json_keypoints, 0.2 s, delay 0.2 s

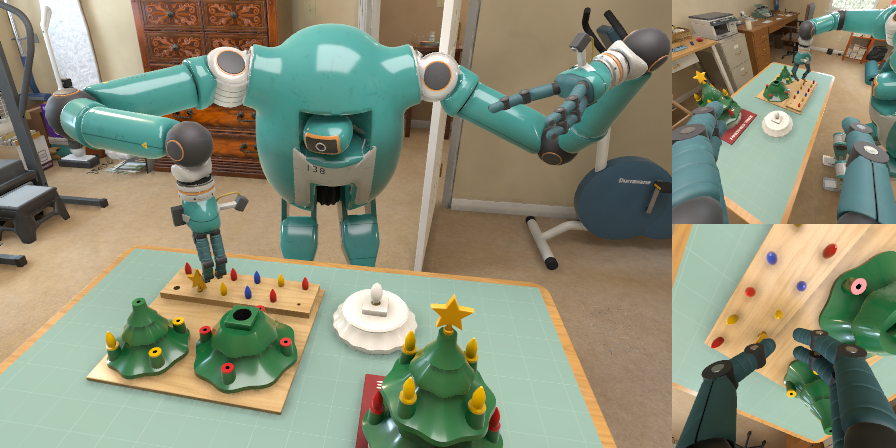R 442 -254 95, 1 1 -100, 90 44 1, 19, tips 0 -18 146, 12 18 147, -12 18 147. L 428 290 365, 19 -89 -40, -98 -19 -4, 126, tips 0 75 145, 12 -74 147, -12 -74 147. Base. Camera 1129 -82 553, -87 8 -48, 8 100 1
{"right": {"points": [440.9, -255.1, 214.6, 424.5, -262.9, 94.5, 459.2, -245.9, 94.8], "thumb": [0.0, -18.0, 145.9], "index": [11.5, 17.7, 146.6], "middle": [-11.5, 17.7, 147.0]}, "left": {"points": [405.8, 397.4, 413.3, 356.6, 276.3, 361.7, 500.0, 303.7, 367.7], "thumb": [0.0, 75.2, 145.4], "index": [11.5, -74.1, 146.5], "middle": [-11.5, -74.1, 146.5]}, "base": [0.0, 0.0, 0.000]}

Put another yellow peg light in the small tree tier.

{"right": {"points": [425.5, -239.3, 206.8, 408.9, -247.8, 86.7, 443.8, -229.5, 87.0], "thumb": [0.0, -19.0, 146.1], "index": [11.5, 17.8, 146.5], "middle": [-11.5, 18.1, 147.4]}}
